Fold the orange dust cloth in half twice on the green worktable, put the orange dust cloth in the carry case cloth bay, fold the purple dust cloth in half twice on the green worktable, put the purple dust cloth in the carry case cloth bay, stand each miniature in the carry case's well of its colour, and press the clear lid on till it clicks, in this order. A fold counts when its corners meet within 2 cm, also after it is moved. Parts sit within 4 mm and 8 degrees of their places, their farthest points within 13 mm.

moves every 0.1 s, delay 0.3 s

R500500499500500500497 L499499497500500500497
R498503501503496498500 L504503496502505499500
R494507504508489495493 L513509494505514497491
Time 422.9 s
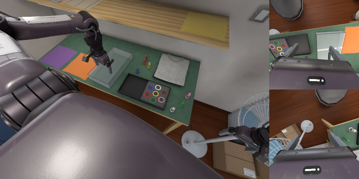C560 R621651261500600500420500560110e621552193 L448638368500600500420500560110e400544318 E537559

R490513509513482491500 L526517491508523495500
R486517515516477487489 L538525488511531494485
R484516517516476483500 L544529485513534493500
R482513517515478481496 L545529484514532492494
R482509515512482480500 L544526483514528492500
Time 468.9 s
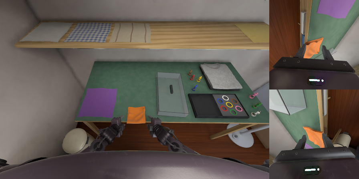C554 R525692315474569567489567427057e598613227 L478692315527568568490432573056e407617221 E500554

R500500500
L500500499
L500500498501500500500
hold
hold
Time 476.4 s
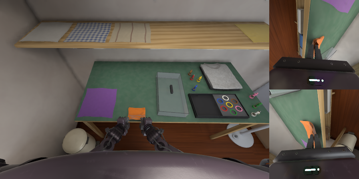C555 R511698321474568568489568428004e586620231 L486698321527568568490432572004e416621224 E500554

R501500499
hold
R501498499 L500498499
R501489496498500499500 L499489496498500500500
R501479492496499499500 L499479492496501501500
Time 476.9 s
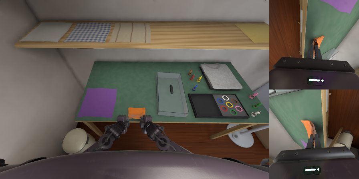C555 R511696322474571565489565425004e587620231 L486696322528571564490435576004e415621225 E500554

R500468489494499500500 L498468489494501501500
R500460487492499500500 L499460487493501500500
R500457485492499500500 L499457485492501500500
R499456485492499500500 L498456485492501501500
R498456486491499500500 L499456486492501501500
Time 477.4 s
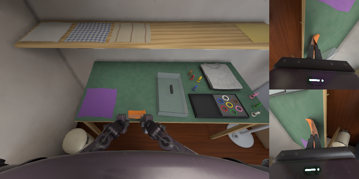C555 R511687319473575561490560421004e591618230 L486687319528575560491440579004e411619223 E500554

R498458486491499499500 L499458486492501500500
R499466488493499499500 L499466488493501500500
R500475491495499500500 L499475491495500501500e533509483
R501487495 L499486495e525506489
R501496498 L499496498499500500500e510503497
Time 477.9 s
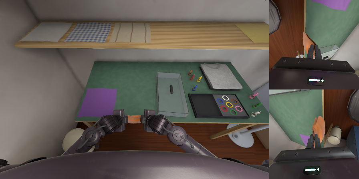C555 R511664312472584547492547412004e593616225 L486664312529583548493452588004e410617218 E500554

L499500499
R500500500 L499500500
hold
hold
hold
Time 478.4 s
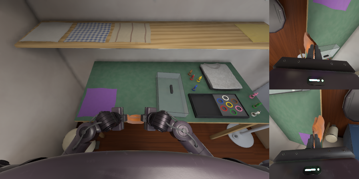C554 R511657310472586543493543410004e585619220 L485657310529586543494457590004e419620214 E500554

hold
B500498500
B500494500
B501488500
B501481501
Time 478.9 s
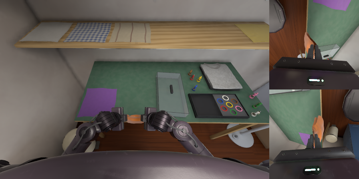C555 R511657310472586543493543410004e585619220 L485657310529585543494457590004e419620214 E500554

B501474501
B501468501
B501463501
B502458501
B502453501
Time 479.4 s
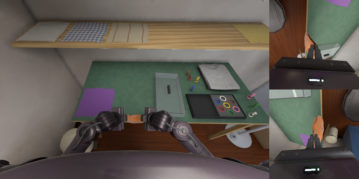C555 R511657309472586543493543410004e588619220 L486657310529585543494457590004e422620214 E500554

B502449501
B502445501
B502442501
B502439501
B503437501
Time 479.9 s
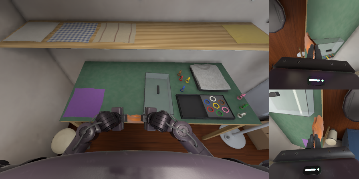C555 R511657309472586543493543410004e589619220 L486657310529585543494457590004e423620214 E500554

B503435502
B503434502
B502434501
B502435501
B502436502
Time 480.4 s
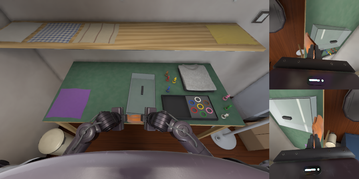C555 R511657309472586543493543410004e589619220 L485657310529586543494457590004e423620214 E500554

B503437502
B503439501
B502442501
B502446501
B502450501
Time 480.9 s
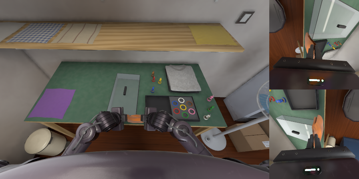C554 R511657310472586543493543410004e585619220 L485657310529586543494457590004e418620214 E500554

B502454501
B501459501
B501464501
B501470501
B501476501
